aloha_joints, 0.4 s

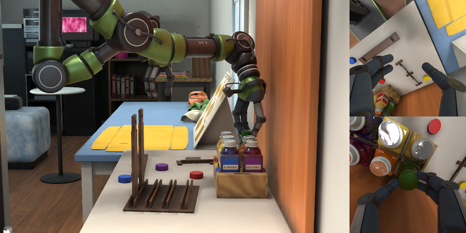R joints -31 44 45 -36 -89 -88, 649 56 147, -2 6 -100, -49 87 6, 29, tips 0 -23 145, 12 24 146, -12 23 145. L joints 18 -11 134 -22 -89 -152, 384 365 221, 0 0 -100, 60 80 0, 57, tips 0 37 145, 12 -36 147, -12 -37 146. Torso joints 723. Base. Camera 475 -1487 425, -2 99 -15, 100 2 0
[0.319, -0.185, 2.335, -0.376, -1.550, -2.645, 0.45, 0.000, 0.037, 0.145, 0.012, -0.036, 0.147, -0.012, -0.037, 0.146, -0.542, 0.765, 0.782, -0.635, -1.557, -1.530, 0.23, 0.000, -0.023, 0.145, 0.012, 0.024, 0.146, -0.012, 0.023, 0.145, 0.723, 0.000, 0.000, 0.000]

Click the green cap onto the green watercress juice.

[0.317, -0.180, 2.332, -0.378, -1.552, -2.645, 0.46, 0.000, 0.038, 0.145, 0.012, -0.036, 0.147, -0.012, -0.037, 0.146, -0.541, 0.765, 0.781, -0.633, -1.554, -1.530, 0.11, 0.000, 0.008, 0.130, 0.012, -0.001, 0.137, -0.012, 0.001, 0.137, 0.722, 0.000, 0.000, 0.000]
